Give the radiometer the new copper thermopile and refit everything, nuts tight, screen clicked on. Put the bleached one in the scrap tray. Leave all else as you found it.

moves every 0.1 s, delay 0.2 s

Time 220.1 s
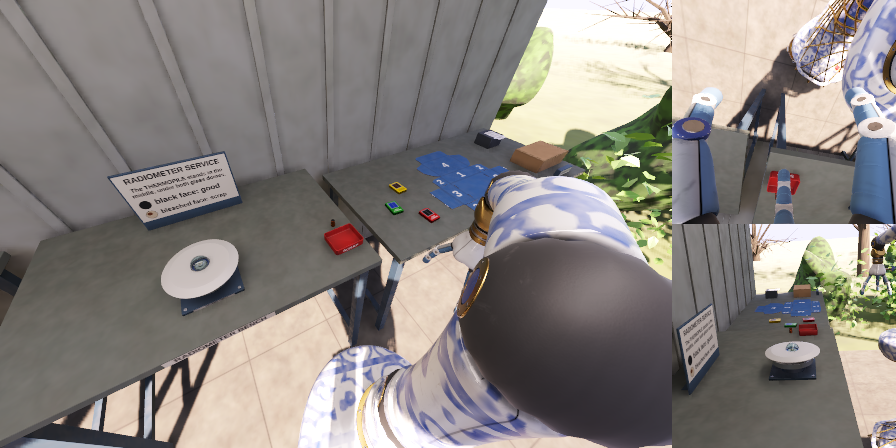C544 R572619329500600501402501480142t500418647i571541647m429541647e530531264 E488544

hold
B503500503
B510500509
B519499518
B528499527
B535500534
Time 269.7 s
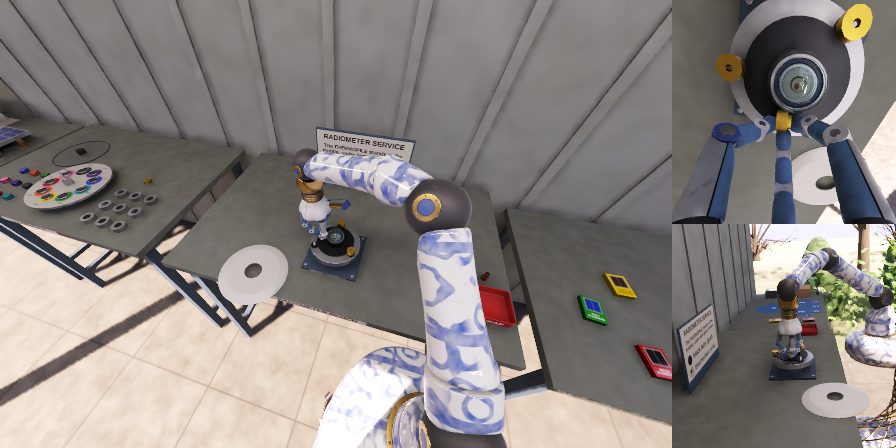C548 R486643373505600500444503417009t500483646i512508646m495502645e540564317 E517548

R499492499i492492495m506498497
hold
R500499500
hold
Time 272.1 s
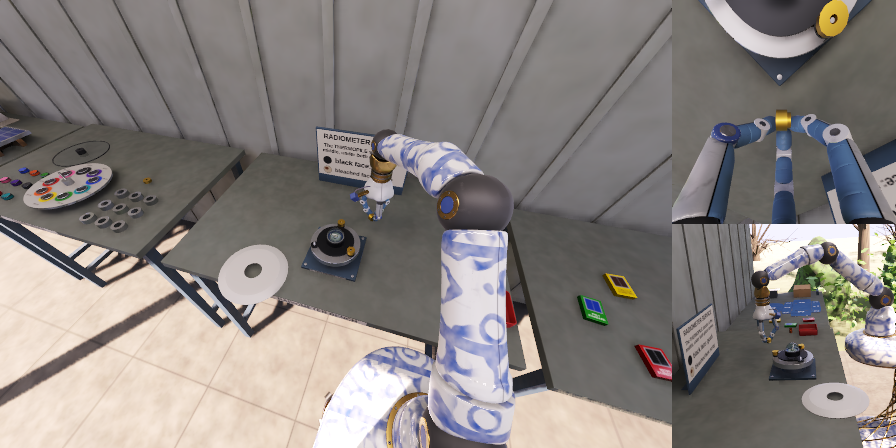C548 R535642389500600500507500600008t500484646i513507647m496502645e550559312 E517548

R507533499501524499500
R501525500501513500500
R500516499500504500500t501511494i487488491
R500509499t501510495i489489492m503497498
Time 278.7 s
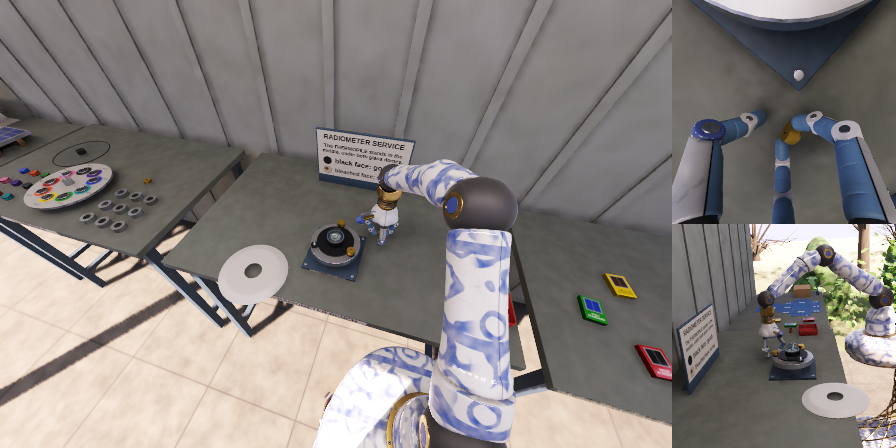C548 R539662385500600500514500599031t500469646i518508643m483508644e554561314 E517548

R500488500
R500484500
R500482500500501501500
R501487500502509505500
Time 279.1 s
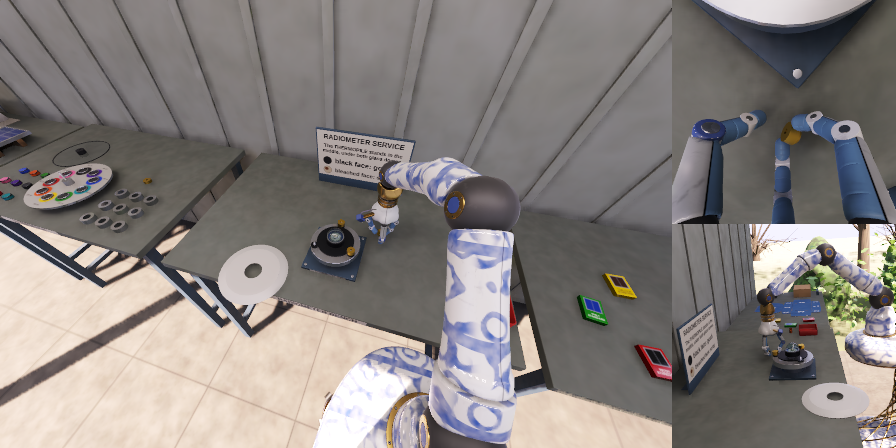C548 R539659385500600500514500599031t500469646i518508643m483508644e553560313 E517548

R501493499503518510500
R501496499503526515500
R502496501503531519500
R502497502502533522500
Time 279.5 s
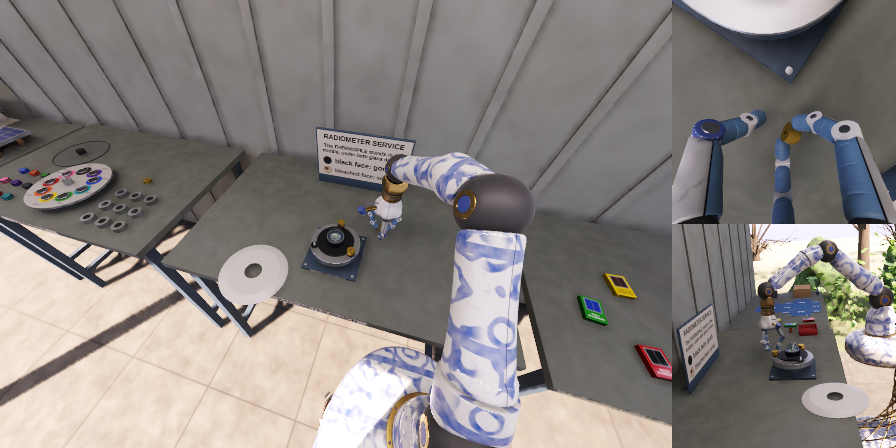C548 R540654385495600502523499597031t500469646i518508643m483508644e556557310 E517548

R502498503500534524500
R502499503497533524500
R502500504495531525500
R502502504493530527500e535512495
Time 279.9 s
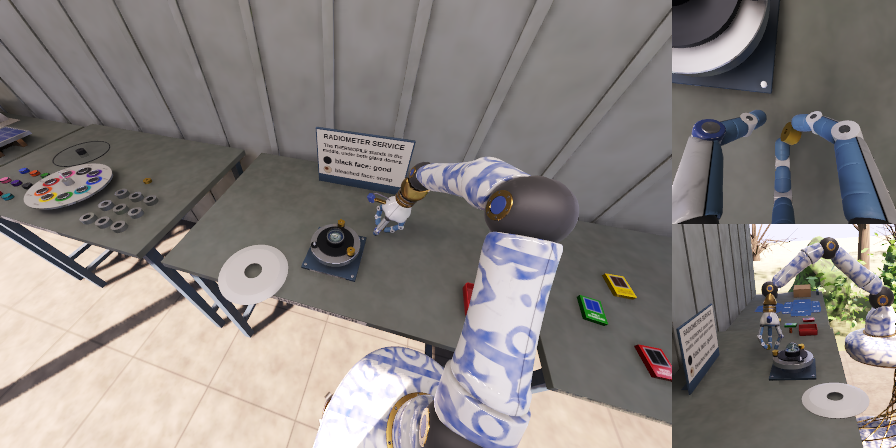C548 R539652386467593515568512573031t500469646i518508643m483508644e565555305 E517548

R501503504491529528500
R501504503489527529500
R501505502487525530500
R502506501485523530500
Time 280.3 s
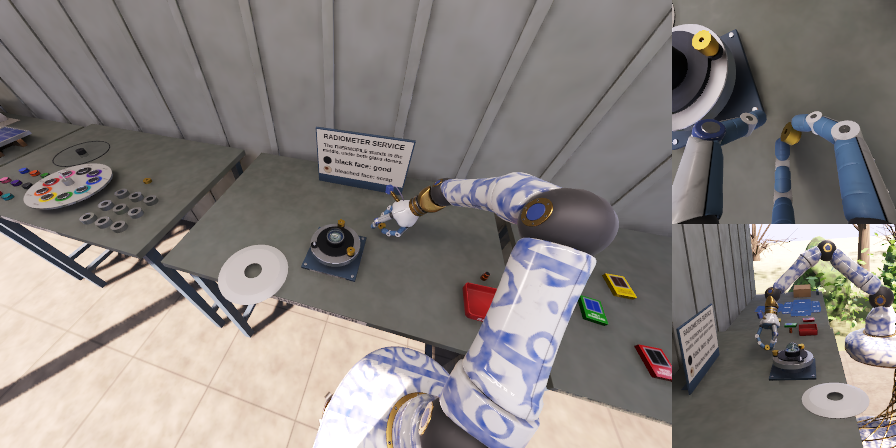C548 R539652388443578527581547535031t500469646i518509643m483508644e578559303 E517548

R501506501484521530500
R500505500486516526500
R501505500489511520500
R500510500494506512500
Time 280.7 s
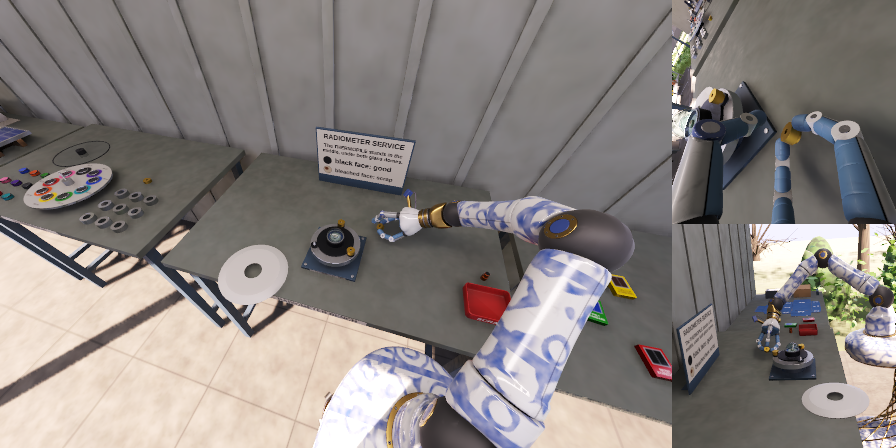C548 R539654389424555536557582495031t500469646i518509643m483508644e591569303 E517548

R500515500498502504500
R500513499
R500508499
R500504500
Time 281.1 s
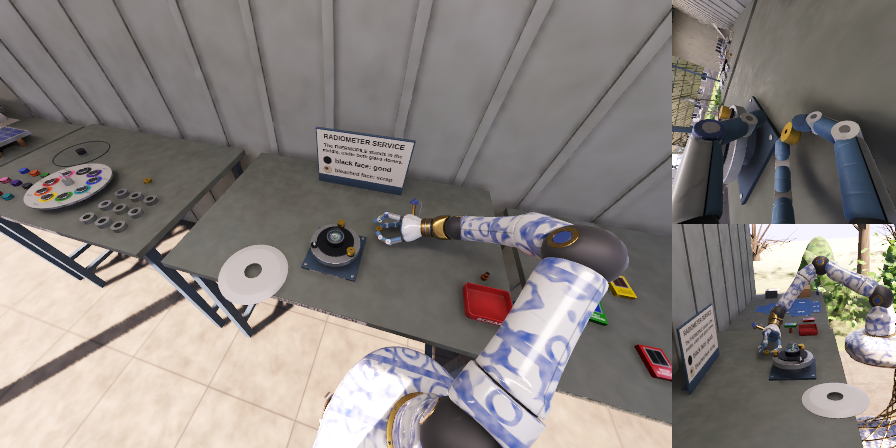C548 R539658389419544539539590481031t500469646i518509643m483508644e597577304 E517548

hold
hold
hold
Ri504504503m496504503
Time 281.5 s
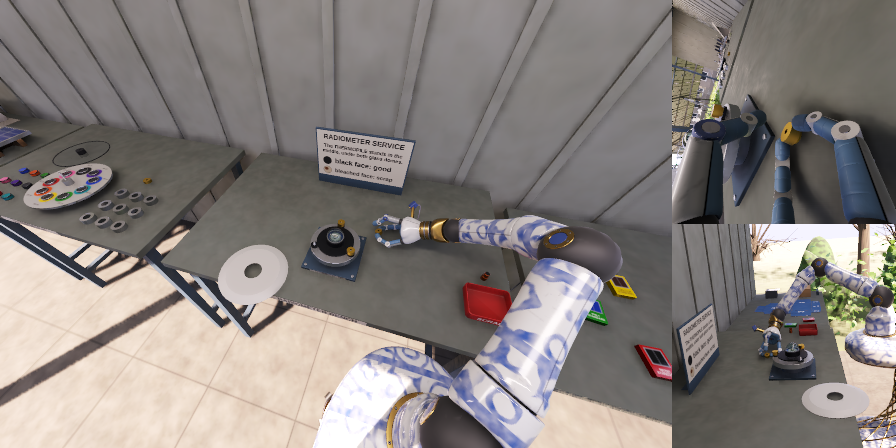C548 R539660389419544539539590481031t500469646i518509643m483508644e597579304 E517548

Rt500503500i508506503m492507503
Ri509507503m491508503
R500499500t500503500i505504501m494505501
Rm498501500
hold
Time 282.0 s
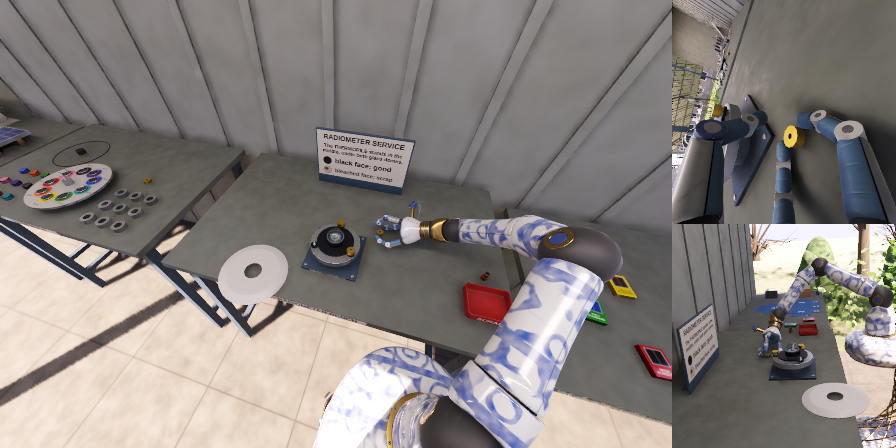C548 R539660389419544539539590481039t500471646i523513646m477513646e597579304 E517548

R501497499i500500501m501500500
R502492498m501500500
R505485498i499499500
R507478497m501499500
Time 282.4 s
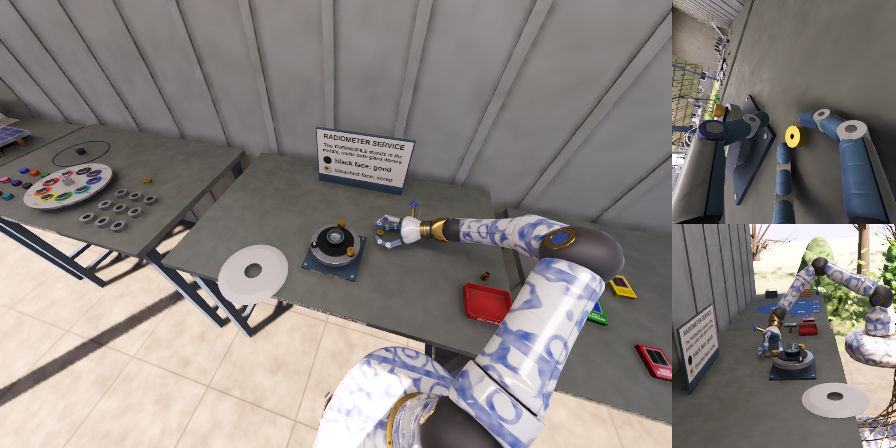C548 R540659389419544539539590481042t500472646i525515647m475515646e597578304 E517548

R504473497495501497500
R495470498487503490500
R481472499480505484500
R469474499475507479500
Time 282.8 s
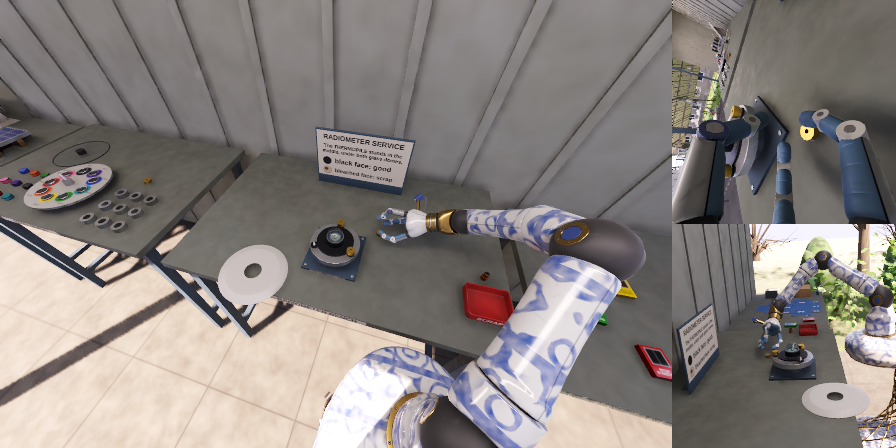C548 R541651388420546538541589478040t500472646i524514647m476514646e594570301 E517548

R461477499473509476500
R455480499473511474500
R453486499475513473500
R453492499476513472500
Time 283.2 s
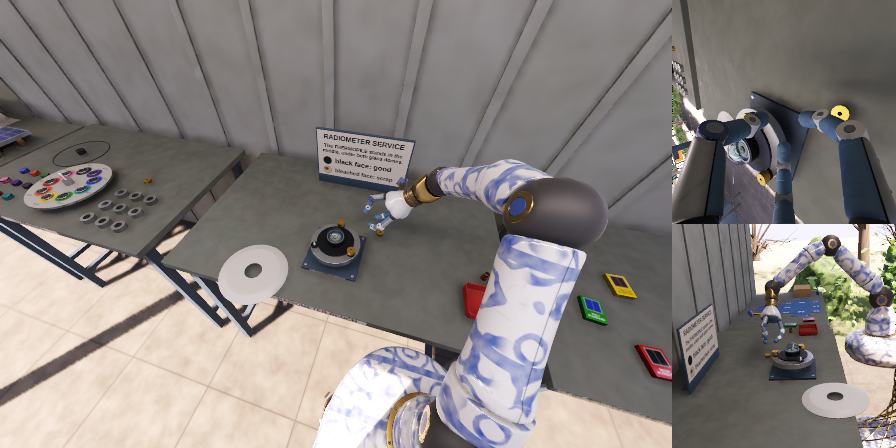C548 R528640387444580521559556442040t500472646i524514647m476514646e567552302 E517548

R456497500479513473500
R462502500483511475500
R472505499488508481500
R482507499492506487500
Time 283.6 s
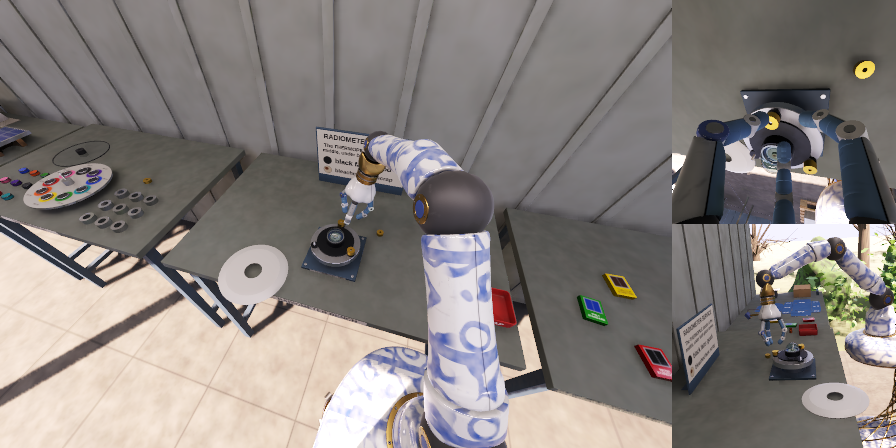C548 R510637386480598498558510420040t500472646i524514647m476514646e539554308 E517548

R491506499496503493500
hold
hold
R500501500500500500500
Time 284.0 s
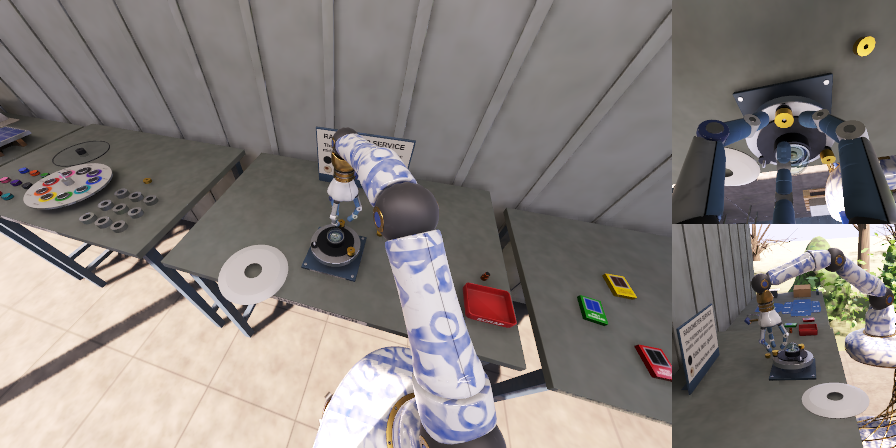C548 R504640385496599488553492415040t500472646i524514647m476514646e527564315 E517548

hold
R500503500t500505500i495497500m505497500
R501509501t500511500i490495500m509495500
R502512501t500511500i489494500m510494500
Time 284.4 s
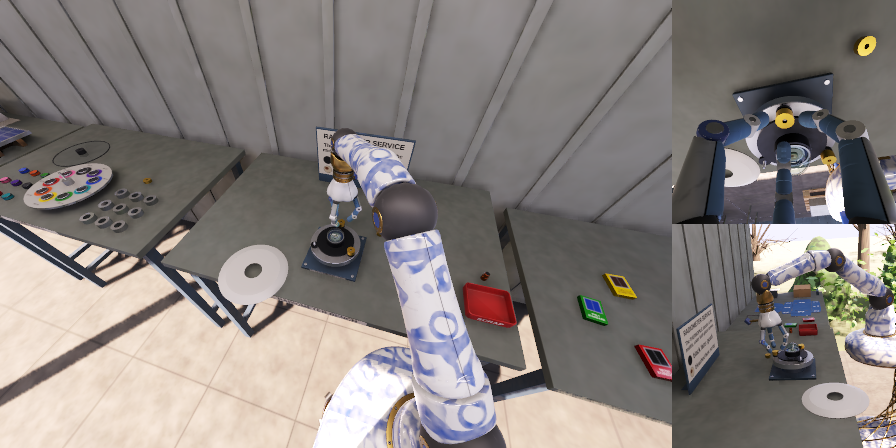C548 R504640385496599488552492415040t500472646i524514647m476514646e527564315 E517548

R501510501t500509500i492496500
R501505500500498500500t500504498i493496497m507496497
R500503500500494501500t500510494i486491491m515492491
R500502500500486502500t500517490i478487484m523487484
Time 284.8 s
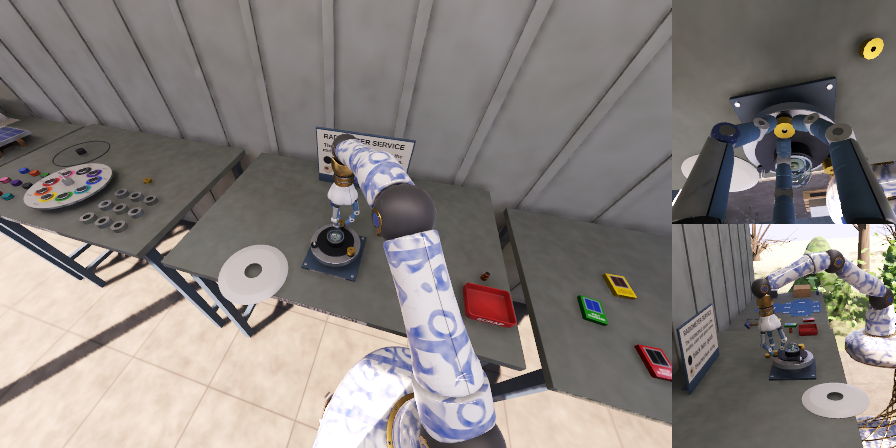C548 R504644386496599488553492415021t500482647i516509647m484509647e526566316 E517548

R500501500501477503500t500517491i478487485m523488485
R500501500501464504500i479486486
R500500500501451506500m525492486
R500500500502443507500i481485487e514501504
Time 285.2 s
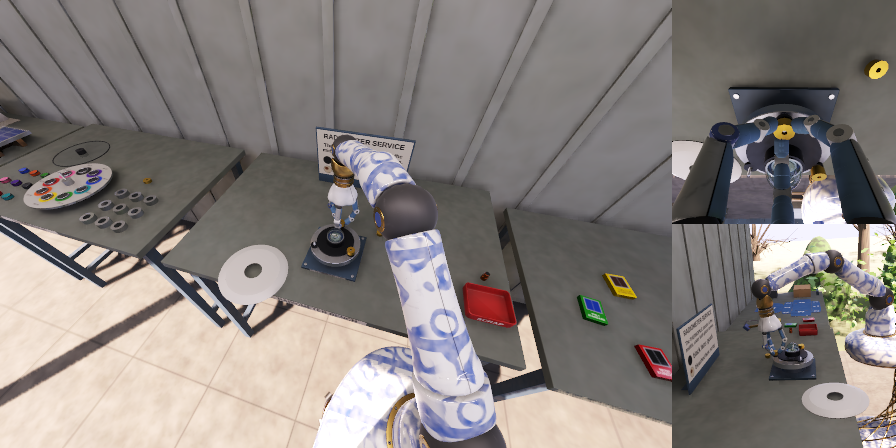C548 R504645386496599488573495432018t500484645i513510645m484506646e527566316 E517548

R501500500502441508500
R501500500501441508500
R501501500501441508500
R500501500501441508500
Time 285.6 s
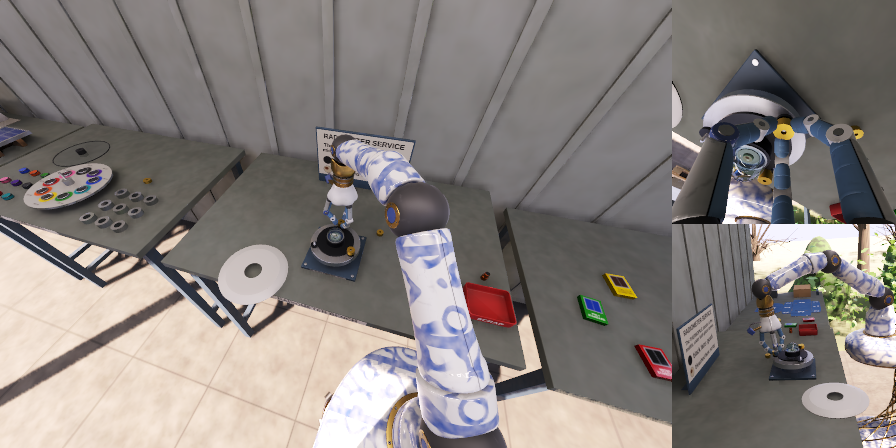C548 R504644386497599488599504510018t500483645i514509645m484506646e532566317 E517548

R500501500502440508500i481485487m525494486
R500501500501441508500
R500500500501441508500
R500500500501440508500m523494488
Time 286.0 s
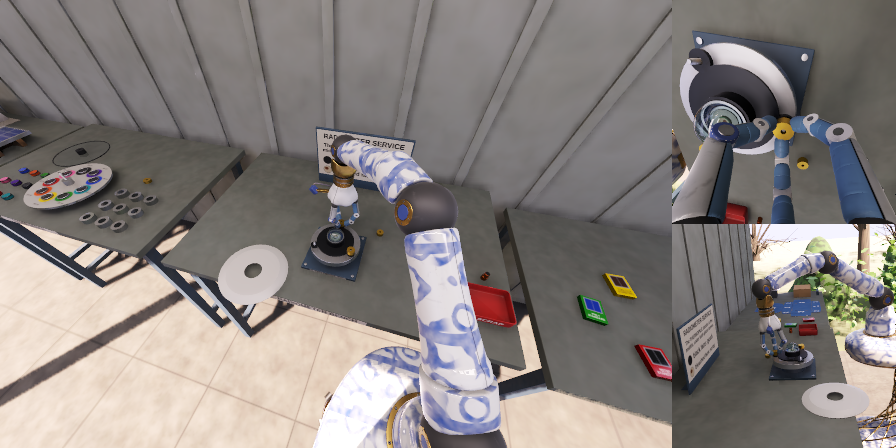C548 R504644386497599489554511583018t500482646i514508645m485506645e536567319 E517548

R500501500501441508500
R499501500501441508500t500518490m521493489
R499500500501441508500e512507505
R499500499501441508500i477488485m519493490
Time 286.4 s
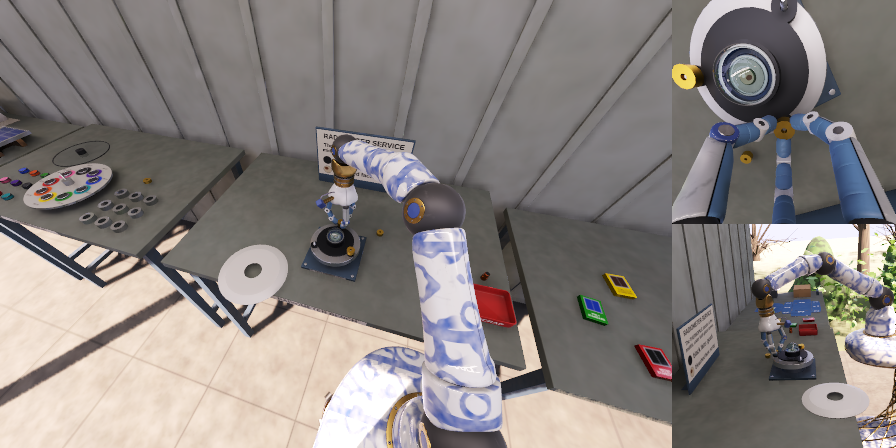C548 R505644386497599489479511597018t500482646i516507646m487507644e540569320 E517548

R499501499501440508500
R499501499501441507500
R499500499501440507500
R500500499501441508500i475487484m518491490
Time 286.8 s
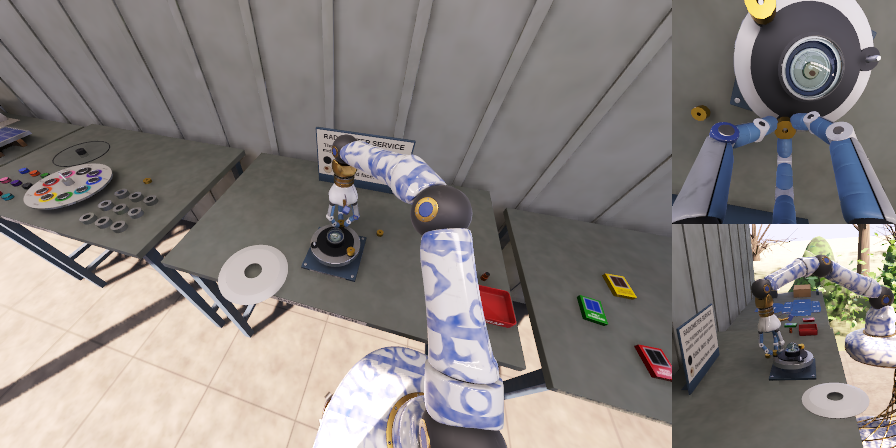C548 R505644386496599489406500535018t500483645i517507646m488508644e545571322 E517548

R500500498501441508500
R500500498501440507500e510509503
R500501499501441507500
R500501499501441508500
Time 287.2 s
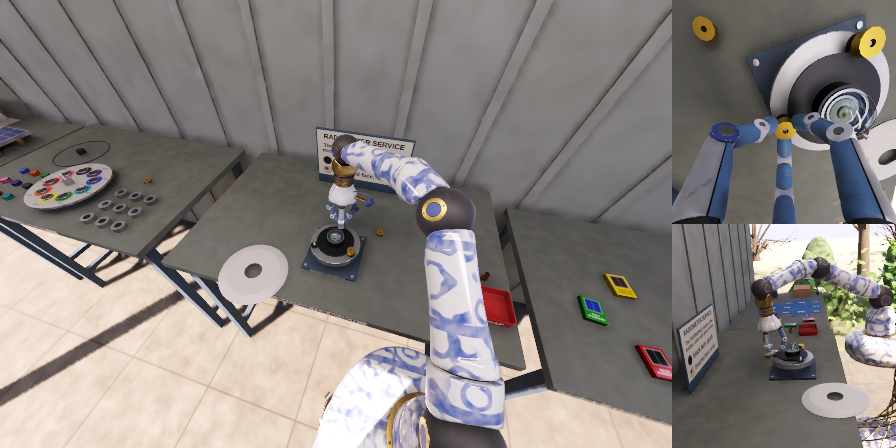C548 R505644386496599488415491449018t500484645i516509646m487508645e548574323 E517548

R501500498502441508500
R501501499501454506500
R501501499500477502500t500515492m521491488
hold
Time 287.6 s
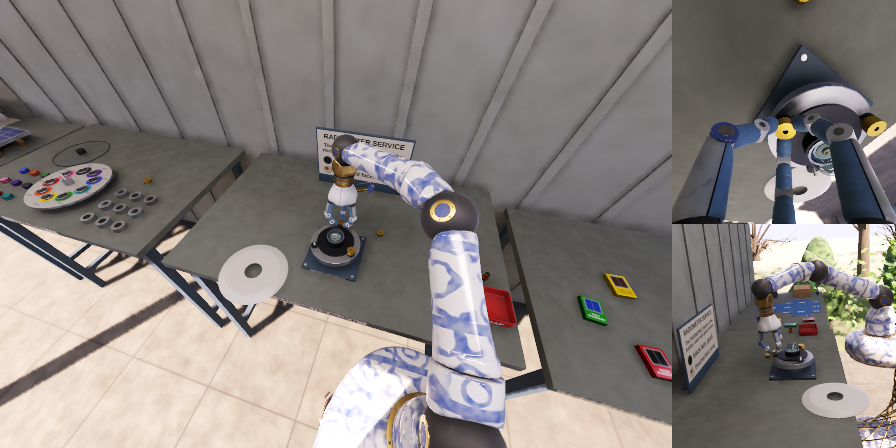C548 R504644386496599489484488402018t500484645i515509646m485508645e551577324 E517548

hold
R501501499500502500500t500511495i483488489m517494492
R501500499500506499500t500504499i494496497m506498498
R501499499499517498500t500499500i500501500m499500500
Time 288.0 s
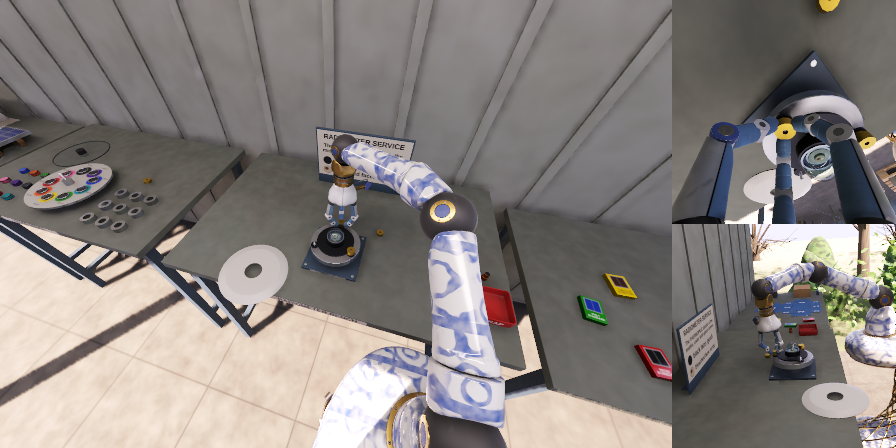C548 R504644386496599488496488401018t500484645i515509646m485508645e551578325 E517548

R501499500498529496500i501501500m499500500
R501498500498543494500t500499499i501501499m499501499e496497498
R500497499498554493500t500498499i502501499m499501499
R500497499499558493500m499500499
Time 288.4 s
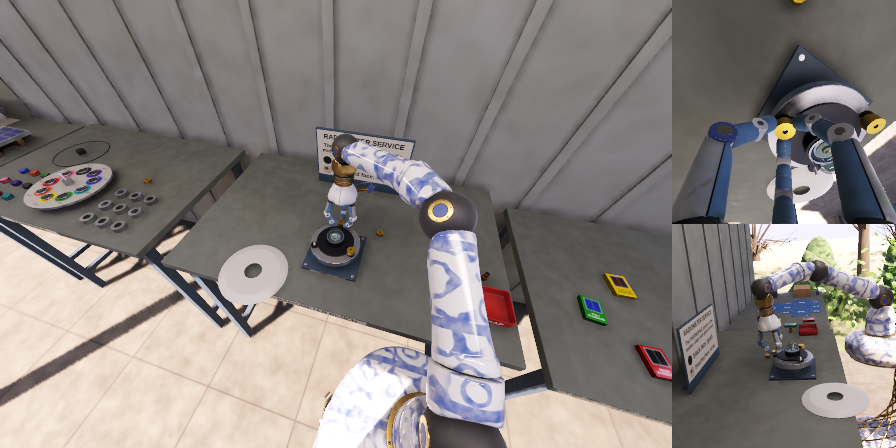C548 R504644386496599488473488405022t500482645i517510647m484509646e550577325 E517548

R500497500499560492500i501501500
R500498500498560492500
R500499500498559493500t500499501i502501501m498501501
R500500500498559493500t500498502m498502501
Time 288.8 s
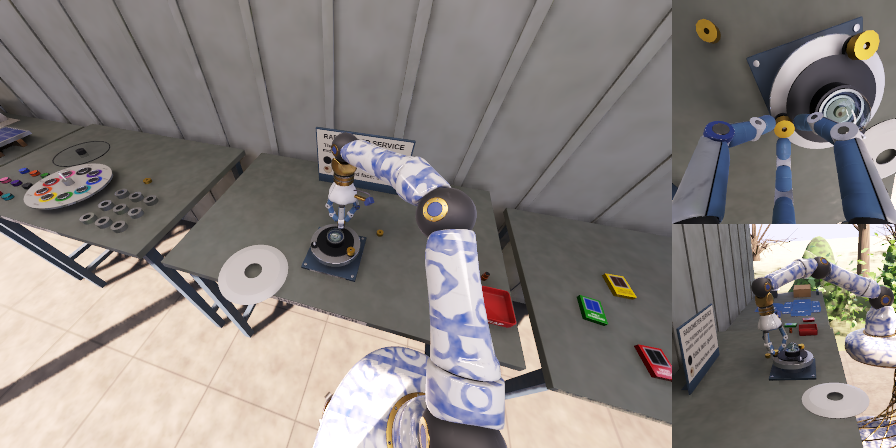C548 R505643386497599488405493469025t500480644i518511646m482509645e548574323 E517548

R500500500498559493500t500497502e494496497
R500500500498558493500
R500500500498560492500
R500499500498559492500
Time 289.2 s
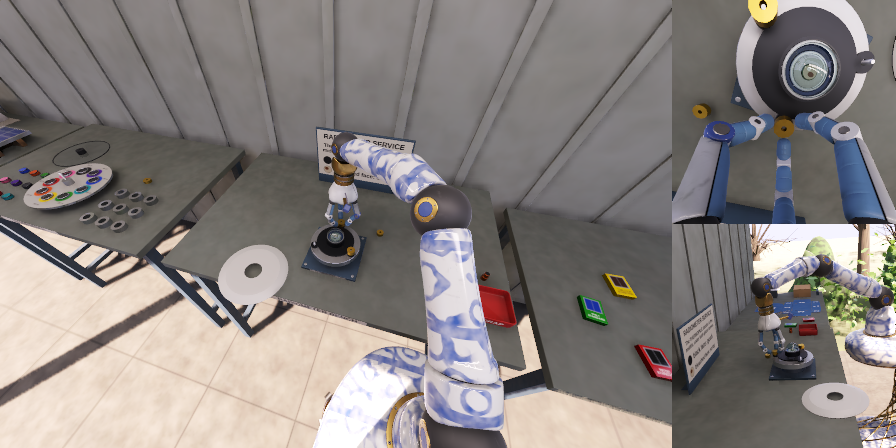C548 R504643386496599488415503553029t500478646i520512647m481511646e544571321 E517548

R500499500499559492500
R501500500499560492500m499501500
R500499499498559493500
R500500500498559493500e494498498
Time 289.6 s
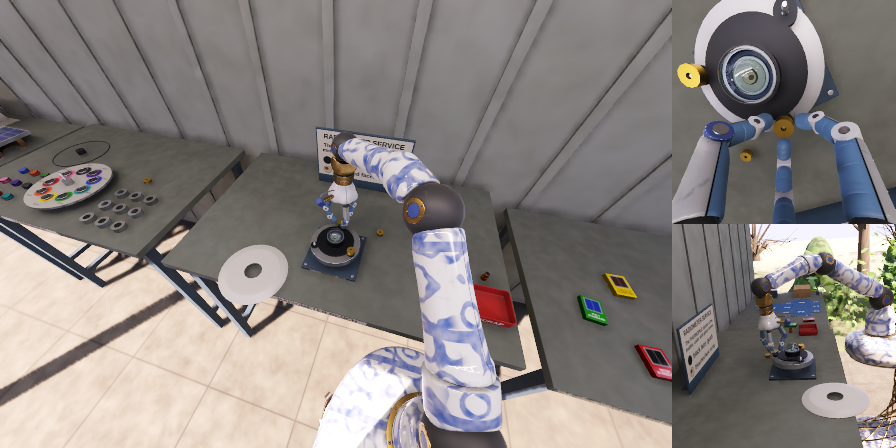C548 R504643386497599488488511599030t500477646i520512647m481511646e540569320 E517548

R500500500498560492500
R500501500499560492500
R500501500499559492500
R500502500499558493500
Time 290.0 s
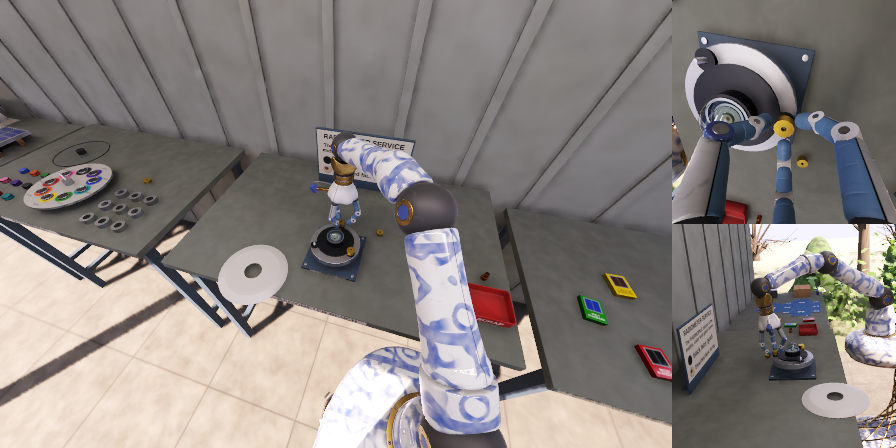C548 R504643386497599488571511570031t500477646i520512647m480512646e536567319 E517548

R500503500498559493500
R500502499498560493500
R500502500498555493500
R500501500499535495500
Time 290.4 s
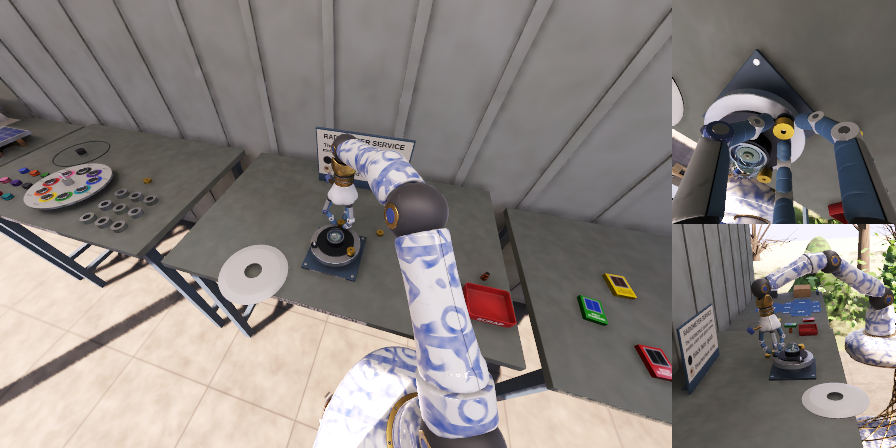C548 R504644386496599488599503489031t500477646i520512647m480512646e532566317 E517548

R500501500500512498500
hold
hold
R501499500500498500500t500502500i497498500m501499500
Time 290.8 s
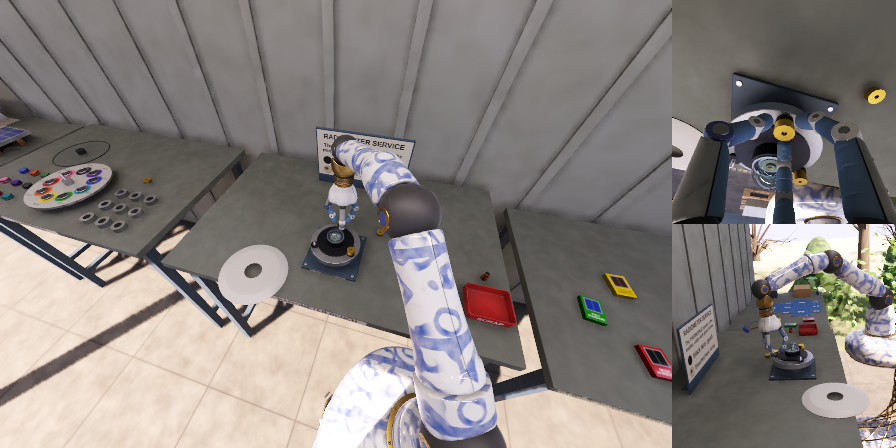C548 R504645386496599488586497449031t500477646i520512647m480512646e529566317 E517548

R501499500500494500500t500508500i495497500m506496500
R500500500501484502500m509495500
R500500500501472504500t500505500i495497499
R501500499501457505500t500499500i495497500m499500500e511501503
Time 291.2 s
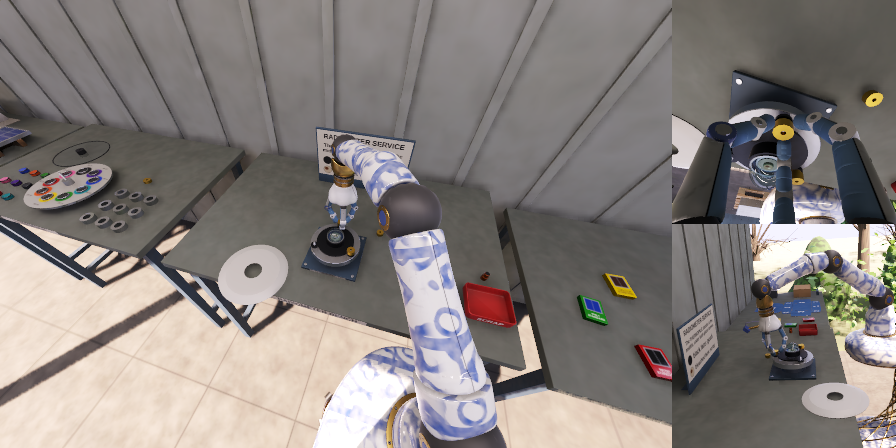C548 R504644386497599488588497453027t500479646i518511647m481511646e529566317 E517548

R501500500501446507500t500505498i495497498m504498497
R500500500501442508500t500510495i490494494m511494494
R500500499502440508500t500516493i485491491m517491491
R501500499502441507500t500516493i485491491m517491491
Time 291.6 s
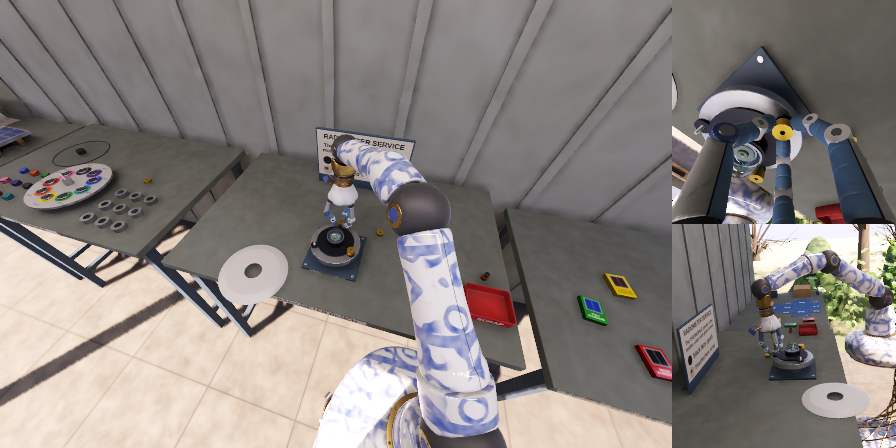C548 R504645386496599488598506521021t500481647i515509647m483509647e533567318 E517548

R501500500502441507500t500515493
R501499500501441508500
R501499500501440508500m515490492
R501500500502440508500m514490492
